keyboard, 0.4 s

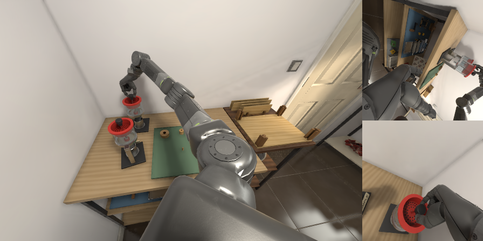R -304 357 651, 0 100 0, -99 0 12, 15, tips 15 24 125, 15 65 126, 7 43 74, -10 40 66, -21 39 59. L -259 531 -6, 45 -41 79, 8 -86 -50, 96, tips 15 12 123, 21 -106 124, 4 -106 125, -13 -107 122, -28 -104 102. Base. Head -63 41. Camera 1481, 0 65 76, 100 0 0

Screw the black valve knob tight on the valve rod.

R> f8 s1 e14 x15 thumb 3 26 -10 index 4 -24 -11 middle 0 0 -3 ring 0 0 -3 little 1 0 -3
